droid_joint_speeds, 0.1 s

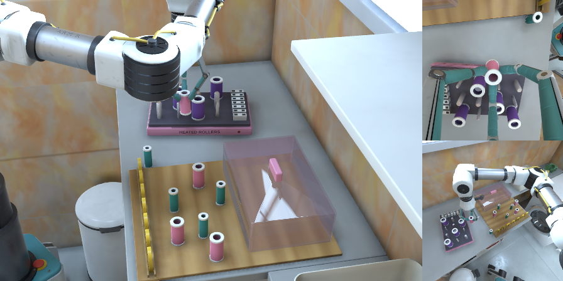R joints 75 68 -71 102 -95 95 103, 478 -330 975, 0 1 -100, -33 94 1, 24, tips 0 -17 199, 16 10 199, -17 10 199. Torso joints 391. Base. Camera -328 -1226 1678, 58 57 -58, 71 -71 0

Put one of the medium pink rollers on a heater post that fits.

[0.17, -0.55, 0.02, -0.60, -0.10, 0.17, -0.07, 0.95, 0.000, 0.000, 0.000, 0.000, 0.000, 0.000, 0.000, 0.000, 0.000, 0.000, 0.000, 0.000, 0.00]
